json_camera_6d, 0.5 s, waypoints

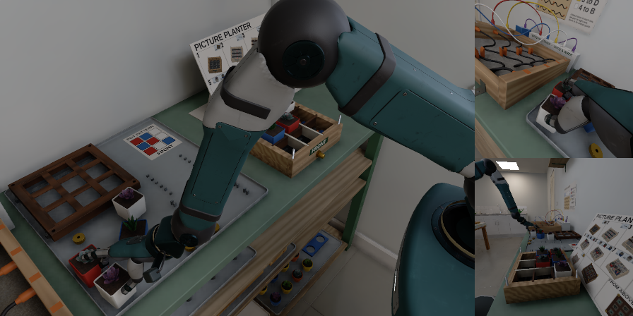R -224 254 743, -23 89 40, -85 -38 36, 70, tips 17 41 122, 27 143 97, 3 109 125. Base. Camera 730, -1 -76 -65
{"arm": {"position": [-0.224, 0.254, 0.743], "rotation": [-0.467, 0.262, -0.845, -0.854, -0.380, 0.355], "gripper": 0.070, "thumb": [0.017, 0.041, 0.122], "index": [0.027, 0.143, 0.097], "middle": [0.003, 0.109, 0.125]}, "base": [0.000, 0.000, 0.000]}

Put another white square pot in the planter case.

{"arm": {"position": [-0.221, 0.252, 0.746], "rotation": [-0.302, 0.497, -0.813, -0.951, -0.220, 0.219], "gripper": 0.055, "thumb": [0.017, 0.048, 0.120], "index": [0.027, 0.144, 0.097], "middle": [0.004, 0.102, 0.126]}, "base": [0.000, 0.000, 0.000]}
